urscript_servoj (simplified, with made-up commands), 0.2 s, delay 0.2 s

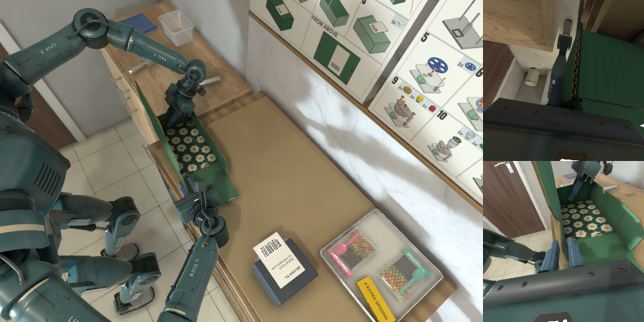R joints 73 64 -95 107 -28 44 -93, 409 -116 68, -2 93 -38, 100 4 3, 18. L joints 100 19 -126 65 -42 96 36, 448 153 40, -62 -3 -79, 4 -100 1, 9. Torso joints 357. Base. Camera 354 -522 815, 27 46 -85, 88 -47 2
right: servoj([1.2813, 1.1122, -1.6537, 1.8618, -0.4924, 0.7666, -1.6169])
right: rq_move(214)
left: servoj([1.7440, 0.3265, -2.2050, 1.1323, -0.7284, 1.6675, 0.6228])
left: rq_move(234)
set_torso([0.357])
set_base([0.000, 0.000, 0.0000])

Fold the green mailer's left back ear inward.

right: servoj([1.2751, 1.0996, -1.6601, 1.8923, -0.5097, 0.7132, -1.5959])
left: servoj([1.7657, 0.4355, -2.2295, 1.1868, -0.7889, 1.6806, 0.5614])
left: rq_move(255)
